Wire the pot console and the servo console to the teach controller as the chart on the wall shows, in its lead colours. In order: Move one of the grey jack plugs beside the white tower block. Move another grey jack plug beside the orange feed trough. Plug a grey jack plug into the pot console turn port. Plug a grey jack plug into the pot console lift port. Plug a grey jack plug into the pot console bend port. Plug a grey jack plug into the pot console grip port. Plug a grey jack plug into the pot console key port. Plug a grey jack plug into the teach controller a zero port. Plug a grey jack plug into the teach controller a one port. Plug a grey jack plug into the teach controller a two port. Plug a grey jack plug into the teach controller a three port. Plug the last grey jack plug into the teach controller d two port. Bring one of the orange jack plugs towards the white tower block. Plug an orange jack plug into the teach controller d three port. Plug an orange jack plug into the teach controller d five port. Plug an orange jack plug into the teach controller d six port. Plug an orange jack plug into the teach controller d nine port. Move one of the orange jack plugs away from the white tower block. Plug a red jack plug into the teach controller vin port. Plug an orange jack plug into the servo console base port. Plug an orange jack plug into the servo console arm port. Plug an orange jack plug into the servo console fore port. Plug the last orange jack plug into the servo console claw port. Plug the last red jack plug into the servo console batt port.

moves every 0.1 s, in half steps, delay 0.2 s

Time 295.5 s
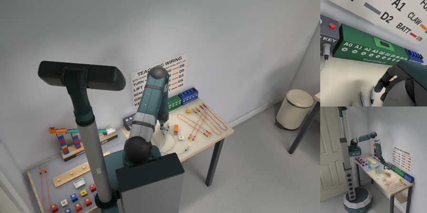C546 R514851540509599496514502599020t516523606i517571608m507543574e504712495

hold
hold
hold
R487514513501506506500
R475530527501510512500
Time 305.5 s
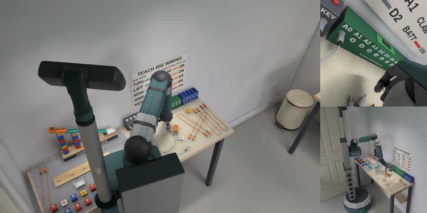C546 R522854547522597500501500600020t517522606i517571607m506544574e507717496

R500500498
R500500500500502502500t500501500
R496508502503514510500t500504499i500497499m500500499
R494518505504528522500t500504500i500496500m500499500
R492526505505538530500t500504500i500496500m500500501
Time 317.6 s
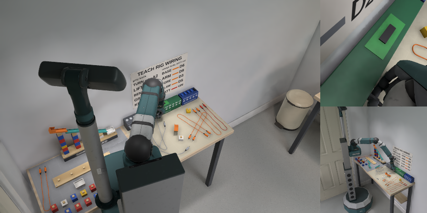C546 R497858563447582479572557540000t517536605i519556607m507545563e496732501

R495500509
R497500506
R502500500
R504500496t503508497i502491495
R502500498500500500500t500501500i500499500
R504494500t499498500i500502500
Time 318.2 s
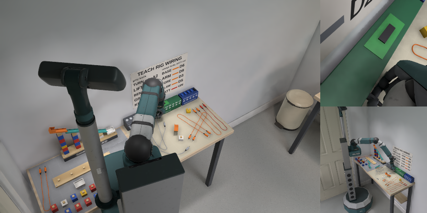C546 R497858563447582479572556540000t518536605i519556607m507545563e496732501

R514480501500502500500t499496501i499504499
R531462493500506500500t499493500i499508499m500499502
R548446481502508500500t500494502i499508500m500499506
R555450472512504497500t500496501i499507501m500498507
R549470469527494491500t500498500m500499507
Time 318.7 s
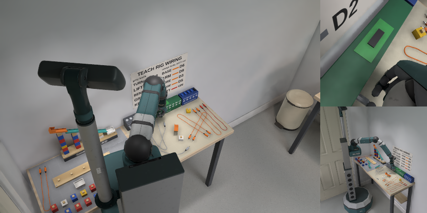C546 R503851561447583482574556538010t517529606i518564607m507544565e500724500

R543490467537486486500t500498499i499502500m500500506
R539498470542482481500
R541504469546482477500t500498500i500502500
R541512467545484473500
R537524470541486473500t500498500i500502500
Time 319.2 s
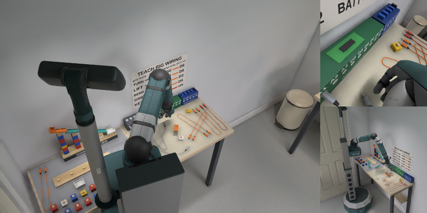C546 R516848553462592508574525563015t517526606i517568608m507543574e506712495

R531538475532490477500
R524538483520494484500t500499500
R513522493511498493500
R506506497504500498500
hold
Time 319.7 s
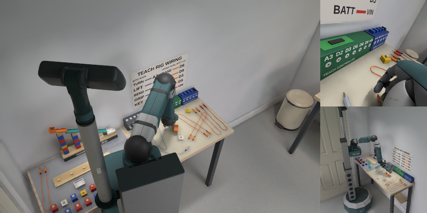C546 R523854549475593525571500570017t517524606i517570608m507543574e511720495

R500500500
R494506505
R483518514500496500500
R474530523500494500500
R467540530500492500500
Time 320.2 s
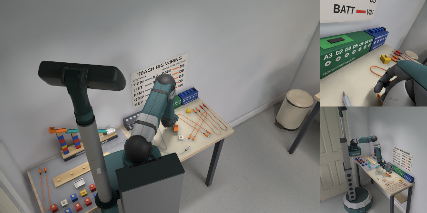C546 R521857551474593525570500571017t517524606i517570608m507543574e510722496

R467544528500492500500
R478540516
R489530507
R496518502
R500510502t500505500i500495500
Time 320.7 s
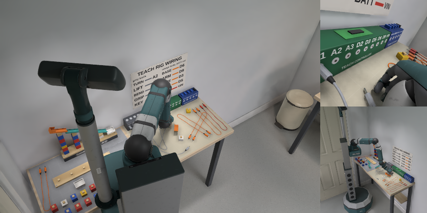C546 R515866556473593524567500574017t517524606i517570608m507543574e507732499

R500504498500500500500
R502504498i500495500
R504504498i501495500
R506504495i501495500
Rt500502500i501495500
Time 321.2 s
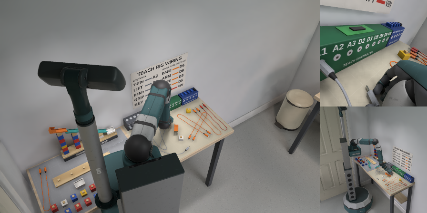C546 R515867556473593524567500574010t518529606i518564607m507543574e507733499

Rt499503500i500495500
R500504498500500500500t499503500i500496500
Rt499504501i500496501
Rt499501499i500498499
Rt500507497i501493496m500500498
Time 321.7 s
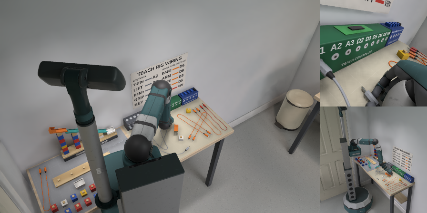C546 R516867555473593524567500574004t518532606i518558608m507543574e507733499

R500504498t501513493i502488492m500500497
R500500500t502514493i503488492m500500497
Rt502513495i503488494m500500497
R500498500t501508497i501491496m500500497
Rt501504499i501494498m500500497
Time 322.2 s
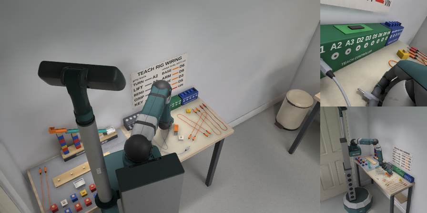C546 R516867555473593524567500574000t518535604i519556606m507543570e507733499

Rm500500497
Rt501505498m500500497
Rm500500497
hold
Rm500501498
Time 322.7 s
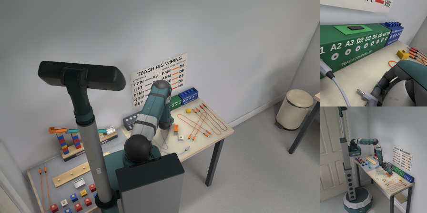C546 R516867555473593524567500574000t518535605i519556607m507543565e507733499

R500498500
R500496500
R500482500m500501499
R498456500498502502500
R496440500493508511500
R492446499484520522500t501506497i502493496
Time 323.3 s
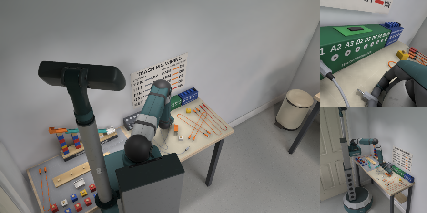C546 R516864555473593524567500574000t518535605i519556608m507545563e507729499

R486464503477528531500t501505498
R481482510471534533500t501507497i502492495
R474500519475528527500t501508496i501491494
R469514531482516518500t502510495i501489493
R472520535489506509500t502512494i501488492
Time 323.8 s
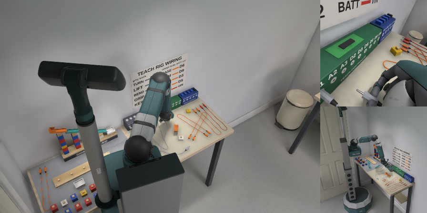C546 R512854556457589516578528555000t518535605i520556607m507545563e504719497

R486512522t502513493i502487491
Ri503488492
Rt502511495i502489494
Rt501506497i501493496m500500499
R498502502500496498500t501505498i501494497
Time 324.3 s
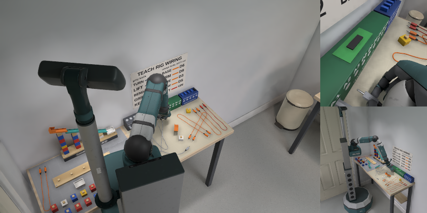C546 R507857561452587512579536550000t518535605i519555607m507545563e502723499

R495504509500488496500
R491504513499486494500
R490502517500490496500
R488500517500494498500
R490500515500496500500
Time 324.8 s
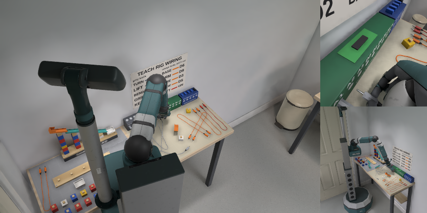C546 R506858563454588508576534555000t518535606i519556607m507545562e501725499

R491500511
Rt502506497i501493496m500500501
Rt503508496i502492495
Rt503509496i502490494
Rt503511495i502489493
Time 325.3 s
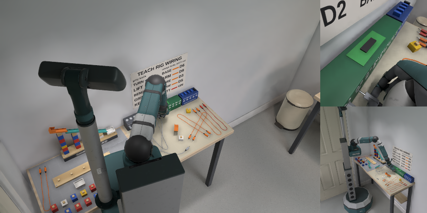C546 R505858565454588507575535557000t517535605i519556607m507545563e500726500

R500498504t504513493i502486491
R506498495
R511498487500502500500
R514500480t503512494i503488492
R512500481500502500500t501508496i502492495m500500499
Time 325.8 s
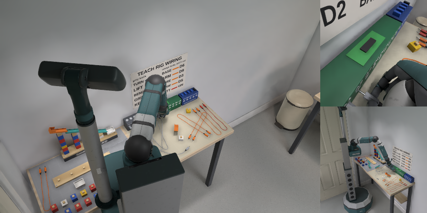C546 R505858564454589508575534556000t519535605i519555607m507545563e500725500

Rt501505498i501495497
hold
hold
hold
hold
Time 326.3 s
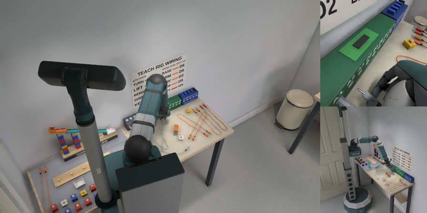C546 R507858562454589508576534556000t519535606i519556607m507545562e501724499

R499498506500494498500
R495496511500488496500
R493496513500488496500
R491496513500492498500
R492498515
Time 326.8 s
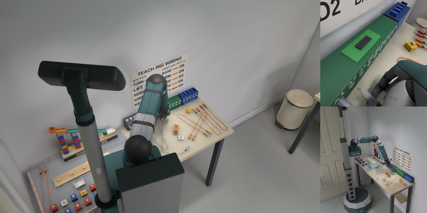C546 R506857563456590505573532560000t519535606i519556607m507545562e501724499

R491500513500498500500
R493500509
Rt501507497i501492496m500500501
Rt501508496i502491494
Rt501510495i502489493
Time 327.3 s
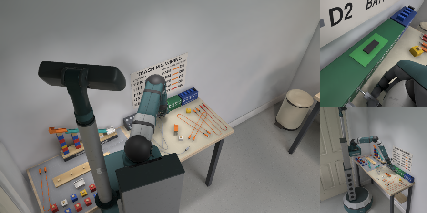C546 R505857565456590504572532561000t518535605i519556607m507545562e500725500

R500500502t502512494i503487492
R504500496t503513493i502486490
R508500485500502500500t503514493i500486490
R514500480t502512494i502487492
R514500480500504500500t501508497i502492495m500500499
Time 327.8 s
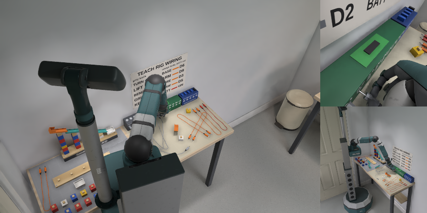C546 R505857565456590504572532561000t519535605i519555607m507545563e500725500

R509500487t501505498i501494497
Ri501494496
hold
hold
R500500500498500500500
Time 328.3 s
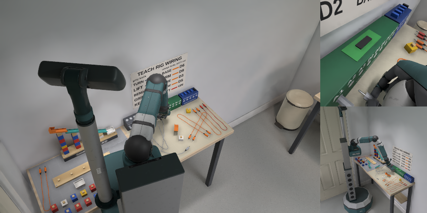C546 R507857562456590505573532560000t519535606i519555608m507545562e502723499

R498502504486500503500
R497506510477500507500
R494504517478500504500t500506497m500500501
R490504517486498503500t500505497
R488500517
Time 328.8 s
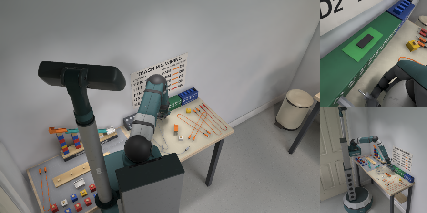C546 R507858563454589496573540556000t519535606i519555607m507545562e501727500

R490500515498498500500
R493500511
Rt501507497i501493496
Rt502509496i502491494
Rt502510495i502490493
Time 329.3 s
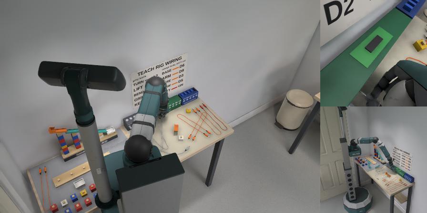C546 R505858566453588491571544555000t518535606i519555607m507545563e500729500

R500498504t503513494i503488492
R504498496t503514493i503486491
R509498487500502500500
R512500481i503486492
R514500480500502500500t502510495i502490494m500500499
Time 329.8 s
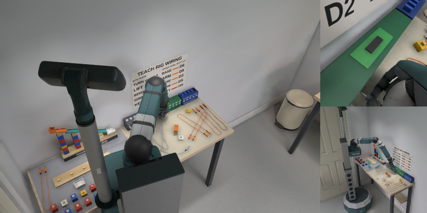C546 R505858565453588491571544555000t518535606i519555607m507545563e500728500

R511500487500502500500t501507497i501493496
hold
hold
hold
R497498508504504500500
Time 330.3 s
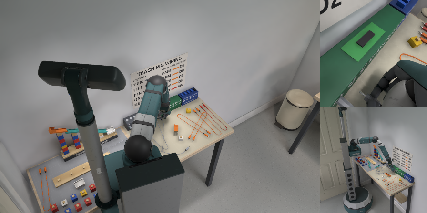C546 R507858562453588492572544553000t518535606i519555608m507545562e502727500

R494496515508506501500
R492496517508504499500
R492498517504500500500
R492500517502498500500
R490500515
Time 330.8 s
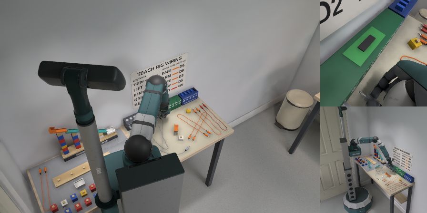C546 R506857565453588497574541554000t518535606i519555608m507545562e501727500

Rt502508496i502492495m500500501
Rt503510496i502490494
Rt503511495i502489493
R500500502t503513494i503488492
R500500502t503515492i503485490
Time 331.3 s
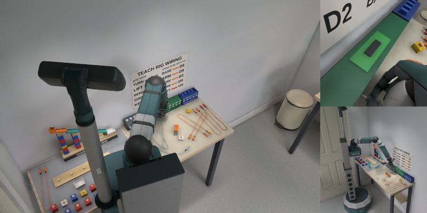C546 R504857567453588497573541554000t518535606i519555608m507545563e500728500

R495500509500502500500t503516491i502484489
R493500513498504502500i504485490
R494500515
R494498517
R494498515
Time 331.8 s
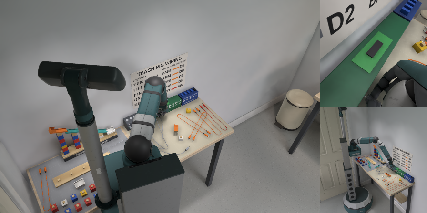C546 R503857568452588497574542553000t518535607i519555608m507545563e499729501

R496500515
hold
hold
R502500502
R504500498500502500500t503513493i503489492
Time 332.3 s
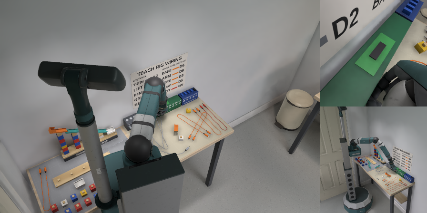C546 R503857569451587497574543553000t517535606i519554608m507545563e499730501

R504500498t501504498i501496498
R504498498t500499500i500501500
R512486497t500497500i500503500
R521470492500504500500t499495500i499505500
R534452480500508500500t499492500i498511499m500499505
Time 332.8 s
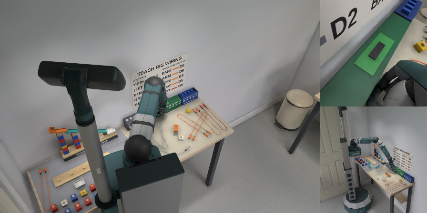C546 R503857569451587498574542552001t518534607i519555608m507545563e499728500

R544442463500510500500t500496500i499508500m500499506
R550440442504510500500i499506500m499500506
R552444424510512497500t500500499i500503500m499500506
R555458410513514495500m500500505
R556474402517516494500t500498500m500499504
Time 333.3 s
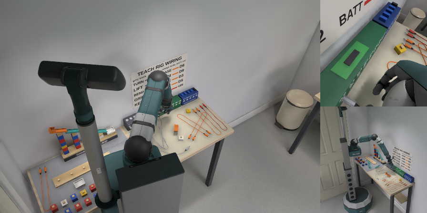C546 R515842558453588506579540547013t518527606i517566608m506544570e505710494

R555488398519518492500i500501500
R557496395521518490500i500502500m500500501
R557500395521520490500t500499500
R557502395521522488500t499498500i499502500
R557504395521522488500
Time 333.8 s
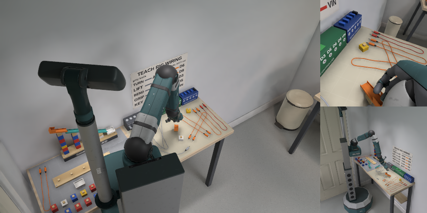C546 R528838534461588526588527540015t517526606i517568608m506543574e516700485

R557506393519524486500i500502500
R557514395519524486500t500499500i500501500
R556526400516526484500t500499500i500501500
R552546406515526486500t500499500
R547562415511524489500t500499500
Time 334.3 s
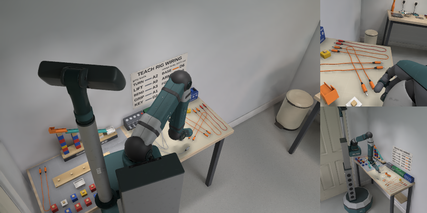C546 R543840508479585548597510524019t517524606i517571608m506544574e533708478

R539566431507520491500
R529556451505514493500
R515534472502508496500
hold
R502502496
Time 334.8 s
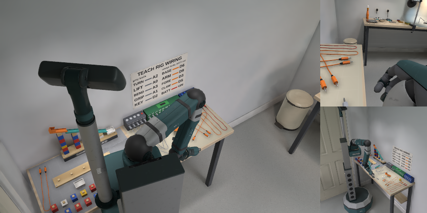C546 R553854491496582557600500507020t517523606i517571608m506544574e546728473

R502500498
hold
hold
R497512525500496500500
R493526549500490500500
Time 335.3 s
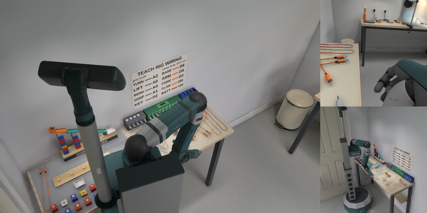C546 R553854490496582557600500507020t517523606i517571608m506544574e547729473

R489536566500486500500
R487540570500484500500
R490540553500488500500
R491538533500492500500
R496526515
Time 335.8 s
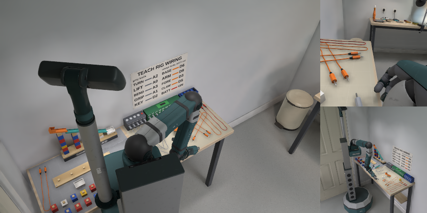C546 R551862504490582556598500517020t517523606i517571608m506544574e540736480

R498512504t501505500i501495500
R500506500
R502506498i500495500
R502506496i500495500
R501504494500502502500t499502500i500495500
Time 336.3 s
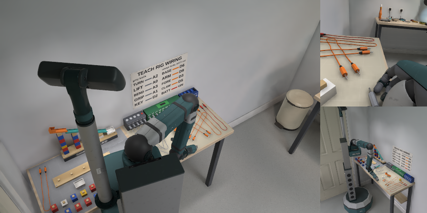C546 R550866507489582556598500519014t518526606i518566607m506544574e539739481

R499504494t499502500
Rt499503500i500496500
Rt499504500i500496500
Rt499504500i500496501
Rt499504500i500496501
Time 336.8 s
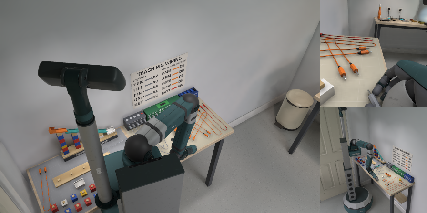C546 R551866506489582556598500519008t519529606i518561607m506544574e540739481

Rt499500500i500500501
Rt500505497i501495497m500500498
R498502498t501511494i502490493m500500497
Rt501515493i503487492m500500497
R500498500500500500500t501510496i502490495m500500497
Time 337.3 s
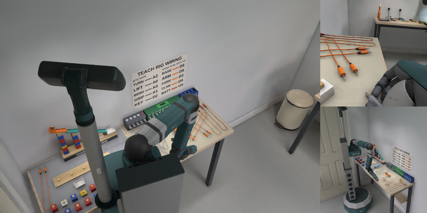C546 R551867506489582556598500519002t518534605i519557606m506544572e540739481

Rt500509497i502491496m500500497
Rm500500497
Ri502490495m500500497
Rt500503499i500494496m500500497
Rt501503499m500500497
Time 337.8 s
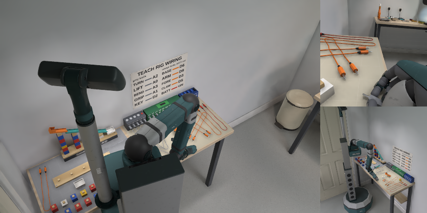C546 R551866506489582556598500519000t518536605i520557608m506544568e540738481

Rm500500497
Rt501506498i501492496m500500497
Rt501504499i501495498m500500499
Rt500501500i500499500m500500501
Rt500498500i500502500m500500502
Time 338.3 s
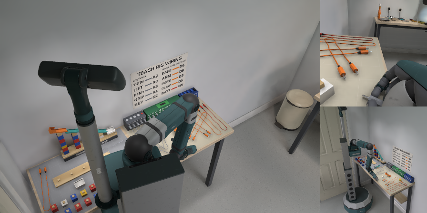C546 R551866506489582556598500519000t518535605i519556607m507544564e540738481

Rt500496500i500504499
R500500500t500495501i500504499
Rt500497500
Rt500499500i499503500m500500504
Ri499502501m500500506
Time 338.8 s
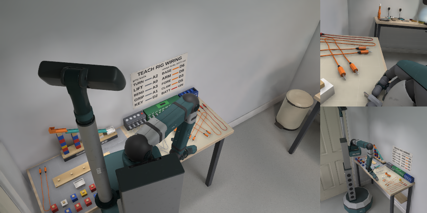C546 R550866506489582556598500519007t518530606i518561607m506544565e540738481

Rt500500501m500500506
Rm500500505
Ri500501500m500500502
Rm500500502
hold
Rt500498500i500502500
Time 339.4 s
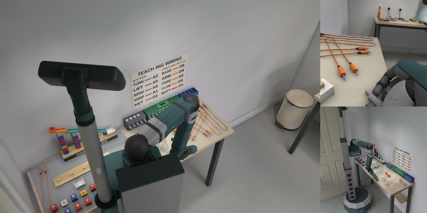C546 R551866506489582556598500519010t518529606i518565608m507544574e540738481

R500502500
R500504498
R497502492
R497502488500502500500
R499504492t499499500
R500504496t499504500i500496500
hold
